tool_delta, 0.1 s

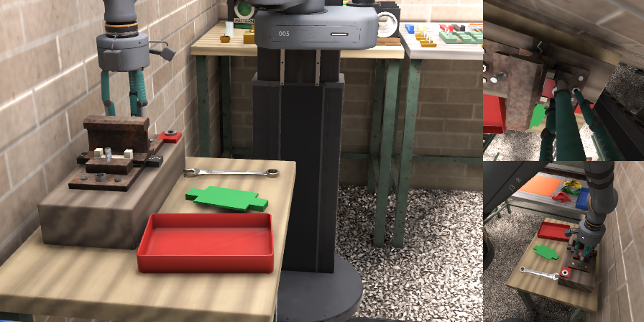R -235 397 1160, 0 100 0, -79 0 62, 52. Base. Camera 521, 0 37 93, 100 1 0

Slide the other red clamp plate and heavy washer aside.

R500500500500500500490
